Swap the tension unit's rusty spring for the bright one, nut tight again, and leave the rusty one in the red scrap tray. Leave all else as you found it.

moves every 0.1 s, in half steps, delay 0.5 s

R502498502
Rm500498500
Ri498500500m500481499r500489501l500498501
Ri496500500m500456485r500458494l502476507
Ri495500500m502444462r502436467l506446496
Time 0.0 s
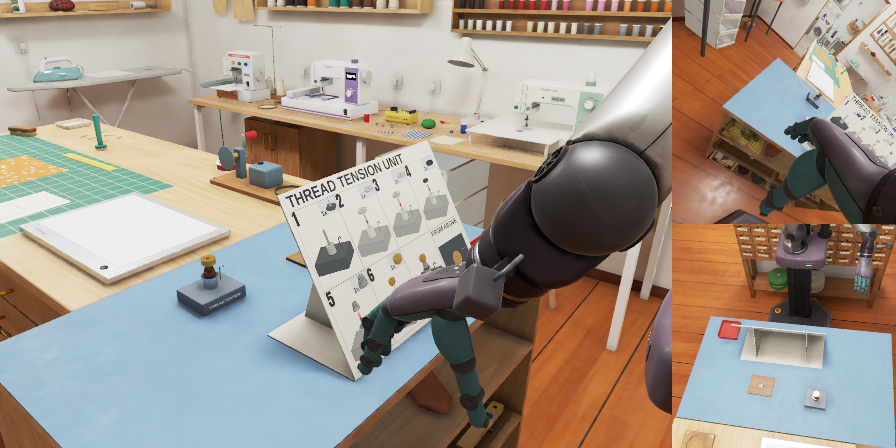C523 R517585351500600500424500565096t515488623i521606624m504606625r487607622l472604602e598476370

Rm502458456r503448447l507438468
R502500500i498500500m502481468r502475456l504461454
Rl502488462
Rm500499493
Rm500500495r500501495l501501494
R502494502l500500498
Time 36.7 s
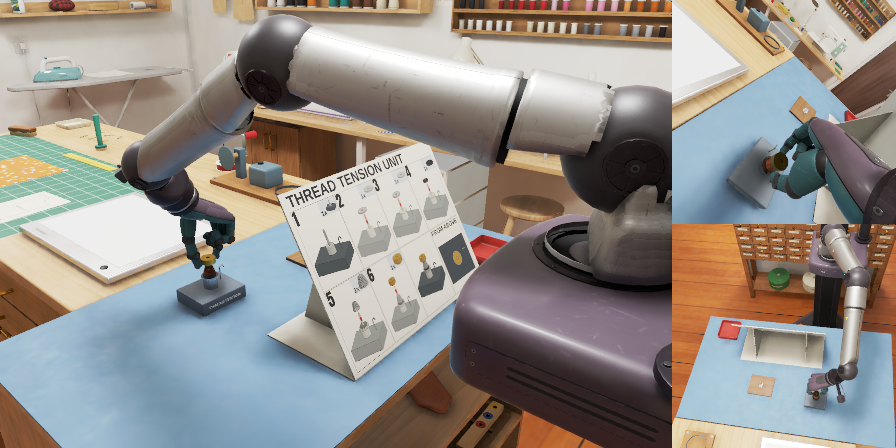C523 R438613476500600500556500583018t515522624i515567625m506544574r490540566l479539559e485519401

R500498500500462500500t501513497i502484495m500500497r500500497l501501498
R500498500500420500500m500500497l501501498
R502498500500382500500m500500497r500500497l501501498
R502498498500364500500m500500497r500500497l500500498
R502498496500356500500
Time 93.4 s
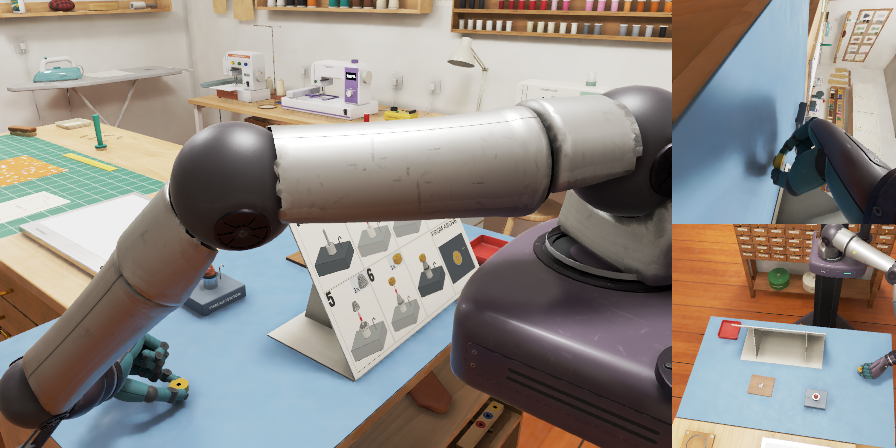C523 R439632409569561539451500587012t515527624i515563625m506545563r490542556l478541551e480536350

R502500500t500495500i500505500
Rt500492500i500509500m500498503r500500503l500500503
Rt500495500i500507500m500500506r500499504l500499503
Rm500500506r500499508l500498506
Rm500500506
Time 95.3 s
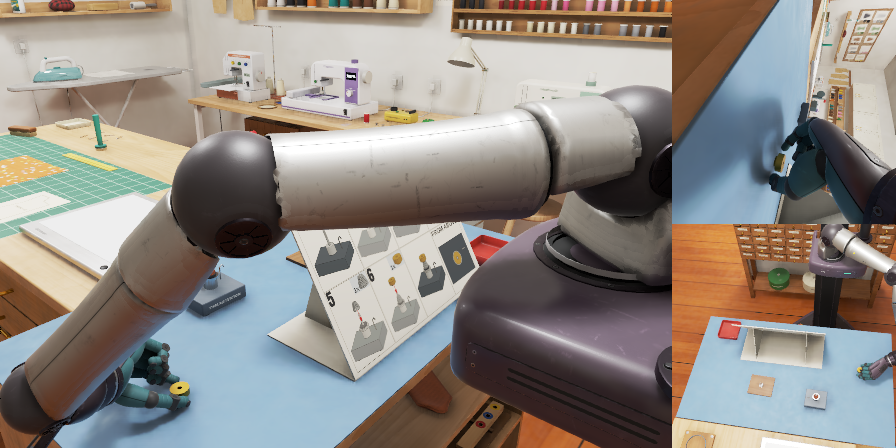C523 R439634409569561539451500587024t515520624i515574625m507543574r490540566l479539559e479537350

R505400528489506530500
R505390550485508536500
R506394580483510540500
R509408606481510543500
R509432626479510547500
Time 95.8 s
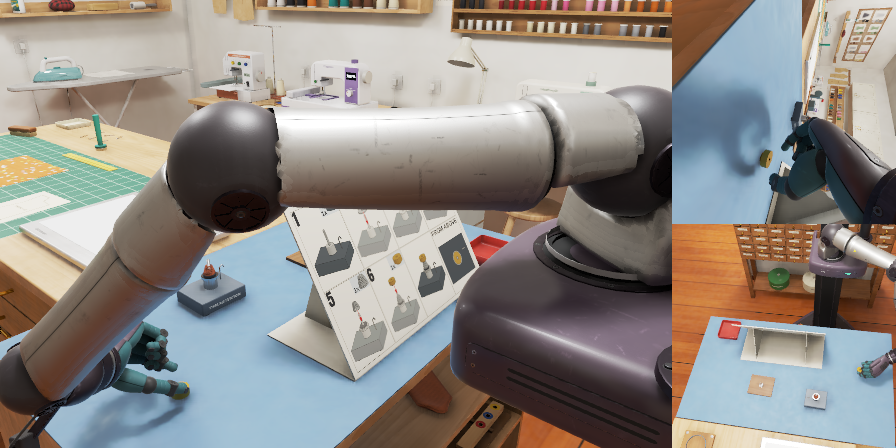C523 R439625409568563537452500588024t515520624i515574625m507543574r490540566l479539559e480527349

R510454638479510549500
R510472644479510549500
R508484646479512549500t500504500i500496500
R508490648481512549500m500500499
R508494648481510547500m499500500
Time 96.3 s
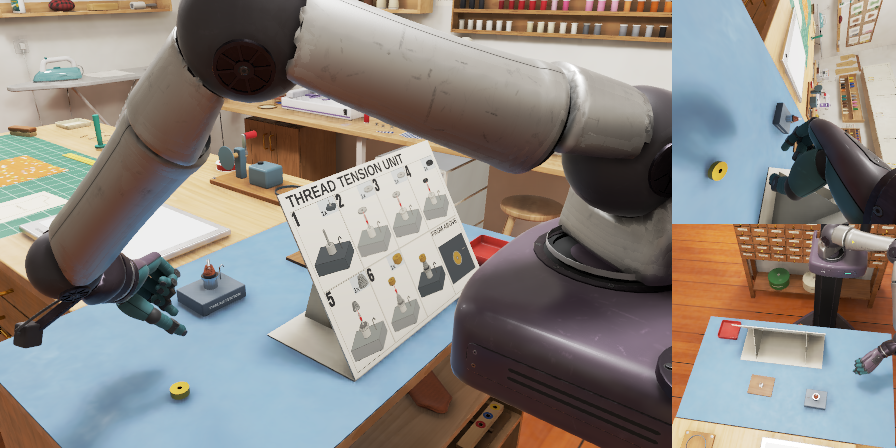C523 R439607424550582526457498590024t515520624i515574625m507543574r490540566l479539559e484503355

R510498642483510544500t500504499i500496499
R510500632483508542500t500499500i500499500
R507504616485508536500t500499500
R507506598489506528500
R504510574492504518500
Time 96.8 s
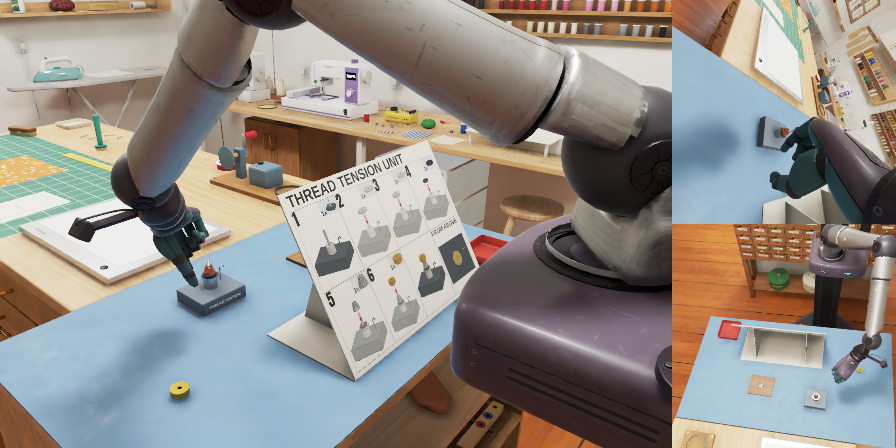C523 R438605451523597510465499594018t515523624i515571625m506543574r490540566l479539559e487495376

R505512552
R503510532
R502508516
R502506508
hold
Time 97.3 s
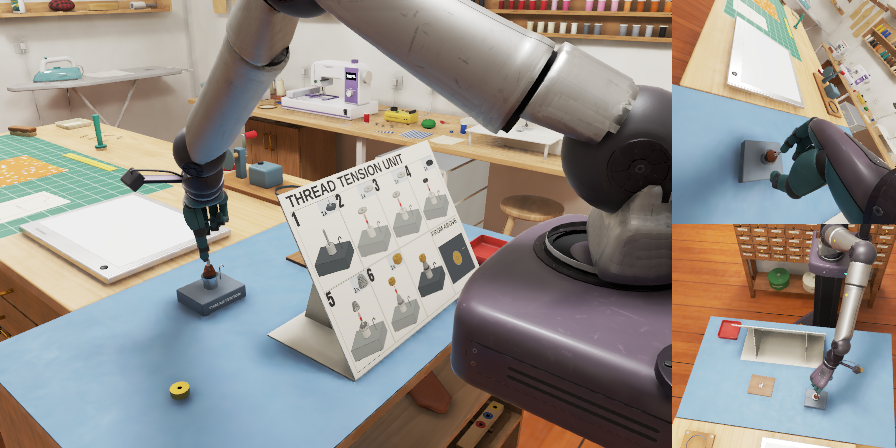C523 R438606472502600500469500595018t515523624i515570625m506543574r490540566l479539559e492495397

hold
hold
hold
R504510500
R504522498
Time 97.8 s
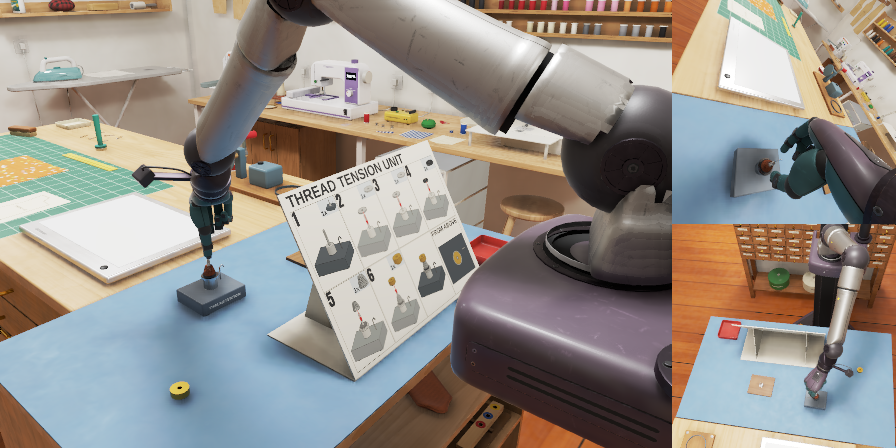C523 R438608476500600500470501595018t515523624i515570625m506543574r490540566l479539559e493497401

R504538498
R502544500
R502544500
R502534500
R504524500
R504514500
R504508500
